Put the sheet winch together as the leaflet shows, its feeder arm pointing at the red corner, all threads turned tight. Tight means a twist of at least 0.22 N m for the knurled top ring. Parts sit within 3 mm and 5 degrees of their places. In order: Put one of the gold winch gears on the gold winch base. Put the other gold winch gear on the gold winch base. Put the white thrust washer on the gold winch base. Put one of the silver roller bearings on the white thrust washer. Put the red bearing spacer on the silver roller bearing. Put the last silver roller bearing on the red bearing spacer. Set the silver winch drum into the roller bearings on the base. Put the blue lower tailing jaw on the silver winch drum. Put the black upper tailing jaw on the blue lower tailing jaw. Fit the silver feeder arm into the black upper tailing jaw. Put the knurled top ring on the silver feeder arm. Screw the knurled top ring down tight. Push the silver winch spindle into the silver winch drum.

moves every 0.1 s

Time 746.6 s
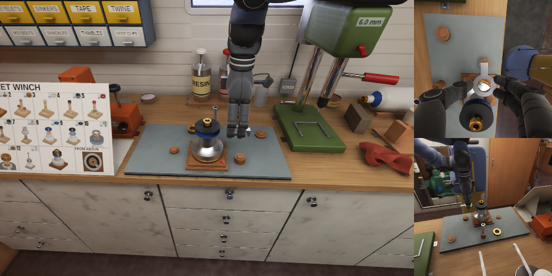C539 R521584370500600498493498400040t500469676i515531678m485532678e616471323

R471469505500533500500e474480497
R468474506500533500500e475491506
R465483507500531500500e471490506
R466493506500529500500e468488504
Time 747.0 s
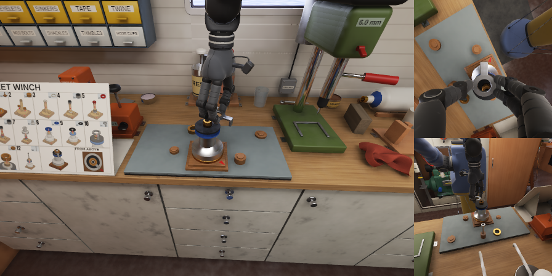C539 R505572373499600498441498419040t500469676i515531678m485532678e604464324

R474505504500524500500e479498507
R486514502500518501500e492509511
R495512500500509501500e500509509
R499505499
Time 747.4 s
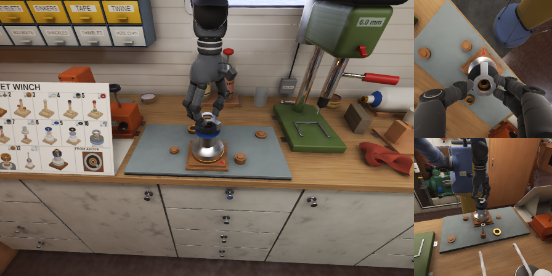C539 R500576374498600498425498434040t500469676i515531678m485532678e598465327

R499501498501500500500
hold
hold
R499501500
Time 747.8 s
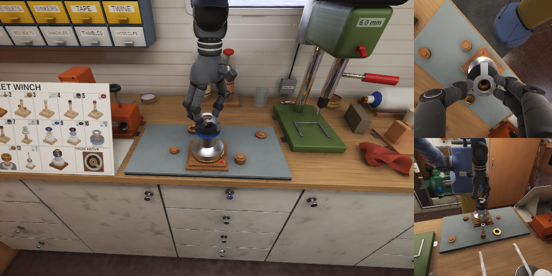C539 R500576374498600499425498434040t500469676i515531678m485532678e599465327

hold
hold
R499500499500501500500
R499501498500503500500
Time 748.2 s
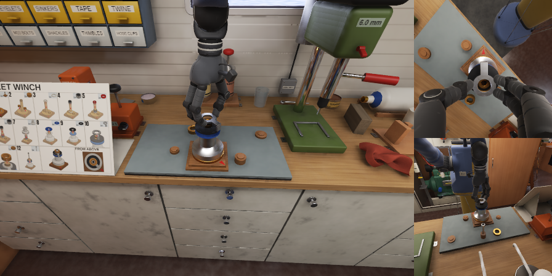C539 R500576374498600499424498435040t500469676i515531678m485532678e599466327

R499503498500503500500
R499504499
R499504500
R499505499
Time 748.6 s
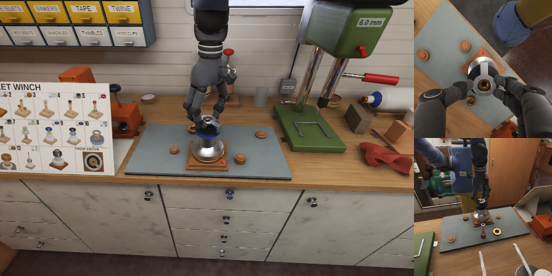C539 R500578374498600499423498437040t500469676i515531678m485532678e599467328

R499504499
hold
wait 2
R498503499t500511497i500491498m500491498
R499506498t500508498i500493498m500493499
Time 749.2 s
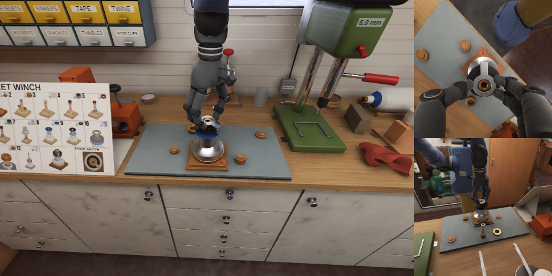C539 R500579374498600499423498437040t500469676i515531678m485532678e599467329

R499505498t500506499i500494499m500494499
Rt500505499i500495499m500495499
Rt500505499m500496499
Rt500504499i500496499
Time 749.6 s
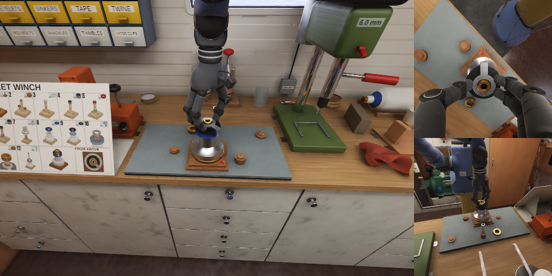C539 R500580374498600499423498437042t500468677i515532678m485533678e599468329

Rm500497499
Rt500504499
R499501499t500502500i500498500m500498500
Rt500501500i500499500m500500501
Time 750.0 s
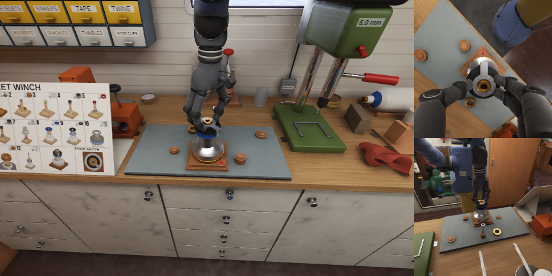C539 R500580374498600499423498437042t500467677i515532678m485533678e599468329

Rt500499500i500502500m500501500
Rt500497500i500503500m500503500
Rt500496500i500505500m500504500
Rt500493500m500504500
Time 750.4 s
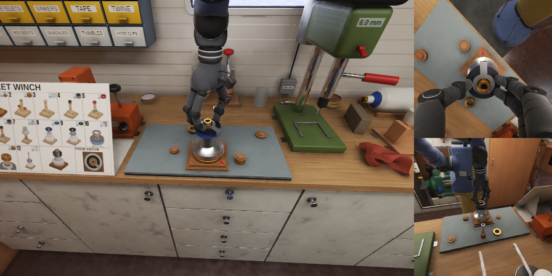C539 R500580374498600499423498437047t500465677i515535678m485536678e599468329

Ri500503500m500502500
hold
Rt500499500
Rt500501500
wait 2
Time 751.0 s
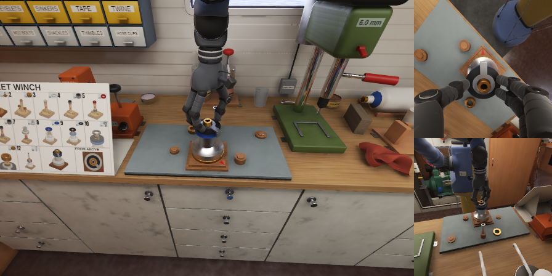C539 R500580374498600499423498437054t500461677i515537678m485538678e600468329

R498490500500497500500
R497480502500493500500
R494480511500484499500e485485492
R489487521500476499500e475486497
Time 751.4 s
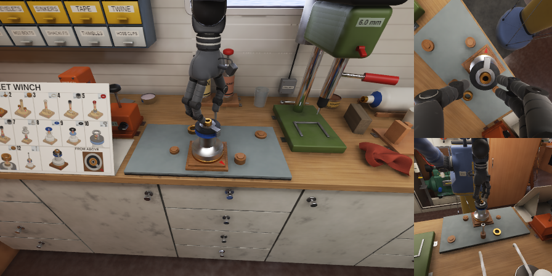C539 R499573378499600498435498424054t500461677i515537678m485538678e596464327

R485497529500471499500e470492503
R485506532501469499500e469497507
R485512532501469500500e469500508
R486515530501469500500
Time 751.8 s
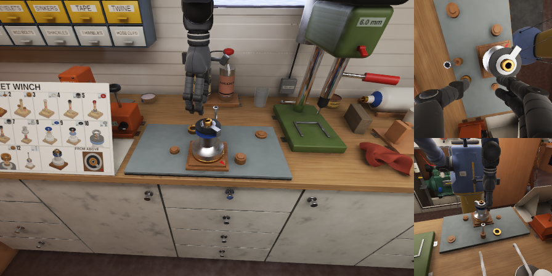C539 R493576392500600498477498403054t500461677i515537678m485538678e583461329

R487519528502469500500
R487522526502469500500
R488525524501468500500
R489528522501468500500e475508510
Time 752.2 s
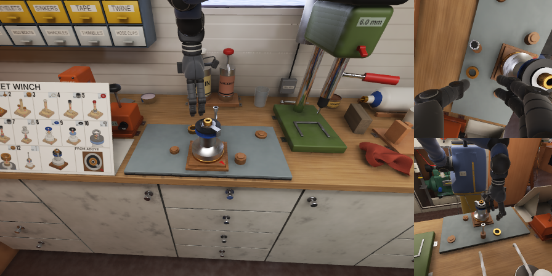C539 R488584402501600498520498402054t500461677i515537678m485538678e570464334

R490531520502469501500e478508509
R491532516502469501500
R494534511501469501500
R496534508501471501500
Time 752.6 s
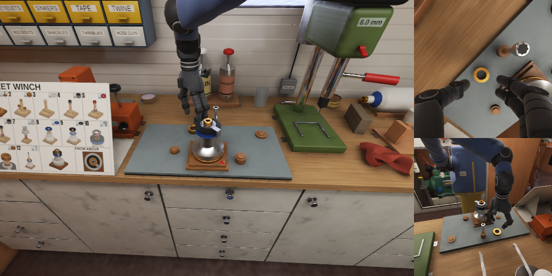C539 R485600411501600499567499426054t500461677i515537678m485538678e560468338

R497529504502476501500
R499521501502483500500
R499511499501491500500
hold
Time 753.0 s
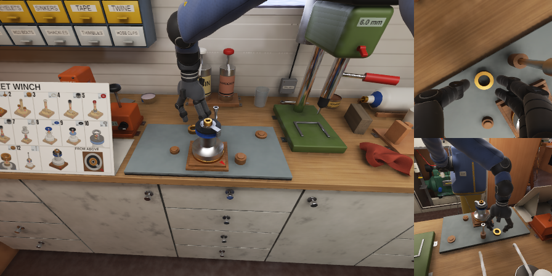C539 R484607412501600500582500443054t500461677i515537678m485538678e557471340

hold
R500509498
R500517498t500505500i500495500m500496500
R500518499t500506500m500495500
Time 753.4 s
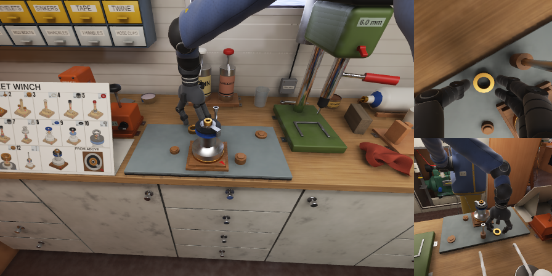C539 R485612411500600500582500443050t500463677i515535678m485536678e558473341

R500514499t500506500i500495500m500495500
R499509499t500506500i500495500m500495500
Rt500506500i500495500m500495500
Rt500501500i500495500m500495500
Rt500502499i500499499m500499499
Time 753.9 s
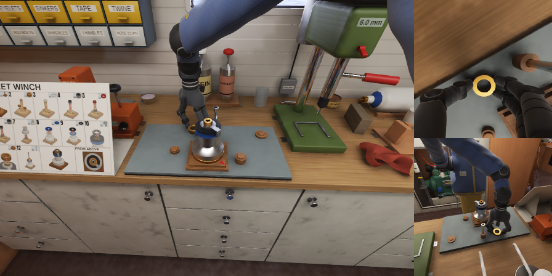C539 R485614412500600500582500442040t500468677i515530679m485531678e558475343

Rt500509497i500494498m500494498
Rt500517495i500489497m500489497
Rt500522493i500484496m500485496
Rt500520493
R500499498500499500500m500485496
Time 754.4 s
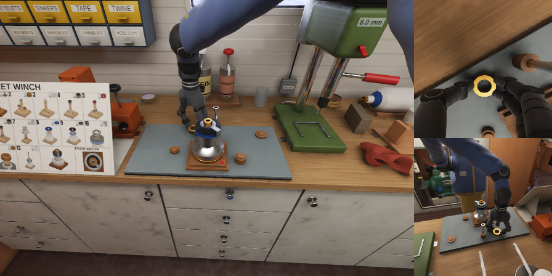C539 R485615412500600500582500443037t500471676i515530678m485530678e558475343

R501490496500493500500
R502477492500485500500e508489492
R504465485500477500500e511479485
R507459480500470500500
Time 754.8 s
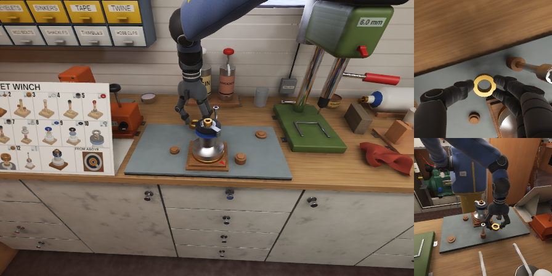C539 R487603407500600501594500467036t500471676i515530678m485530678e561469338

R508457476500466500500
R509458475500465499500
R509459474499465499500
R509460473499466500500e510471467
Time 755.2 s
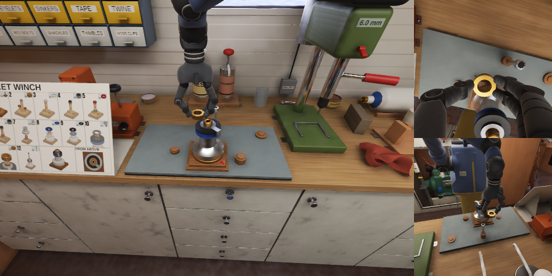C539 R490587398500600501599500514036t500471676i515530678m485530678e564452322

R511461471499466500500e516476470
R512463470499466499500e515476468
R511466468499466499500e519481471
R511471466499467499500e526488478
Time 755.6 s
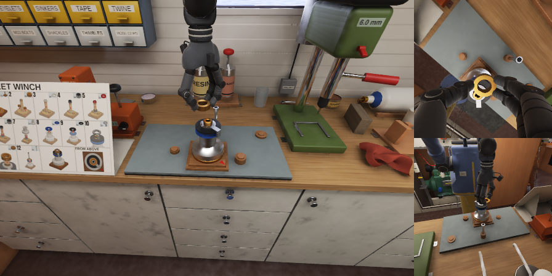C539 R496569383500600501574499567036t500471676i515530678m485530678e572441308

R511487470499472500500e525495488
R509503476499477500500e516498494
R504516485499480499500
R500521492499482499500
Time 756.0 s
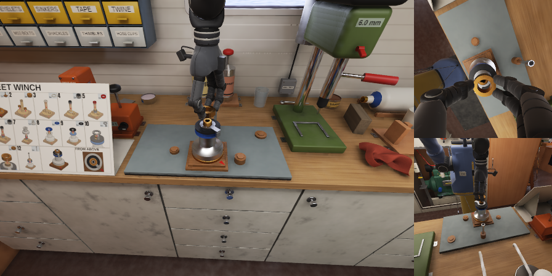C539 R499571374500600501546499589036t500471676i515530678m485530678e580440304

R499515497499490499500
R500507499
R500501499500500500500
hold
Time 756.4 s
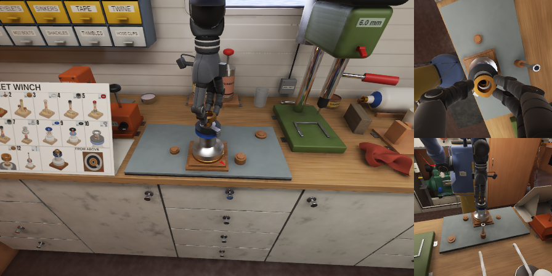C539 R500574374500600500541500591036t500471676i515530678m485530678e579441306

hold
R498500499
hold
hold
R499501499
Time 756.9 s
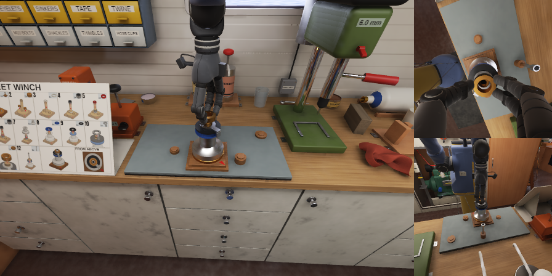C539 R500574374500600500541500591036t500471676i515530678m485530678e579441306

R498502498
R498503498
R498504499
R499504499
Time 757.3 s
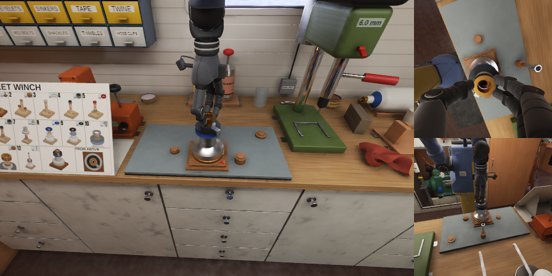C539 R499576373500600500541500591036t500471676i515530678m485530678e579441306

R499504499
R499504499
R499504499
hold
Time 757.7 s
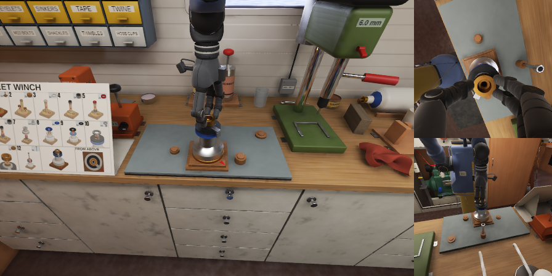C539 R500578373500600500541500591036t500471676i515530678m485530678e579442307

R498501500
R498500499
hold
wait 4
R498500500500509500500t500521492i500481494m500482495
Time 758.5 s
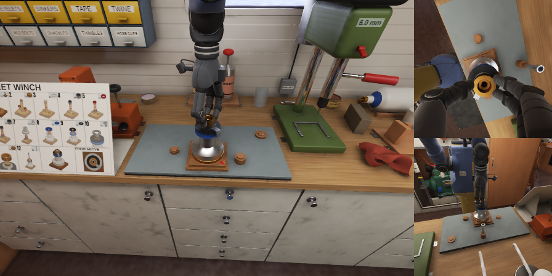C539 R500578373500600500542500591036t500471676i515530678m485530678e579442307

R498500500500520500500t500522492
R498500500500533501500
R498500500500544501500
R498500500500548500500e510511512
